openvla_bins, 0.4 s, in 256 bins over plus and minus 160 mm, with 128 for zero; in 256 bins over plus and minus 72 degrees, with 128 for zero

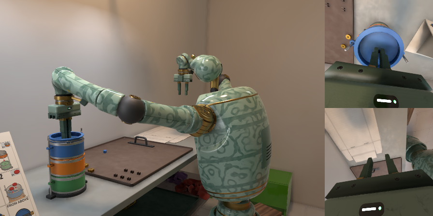R 131 -95 1777, 0 99 14, 87 7 -49, 36. L -355 104 1022, 0 99 14, -50 12 -86, 7. Base. Camera 462, 1 -99 -14

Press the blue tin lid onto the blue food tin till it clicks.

128 128 128 128 128 128 83 128 143 130 128 128 128 0 128 128 128
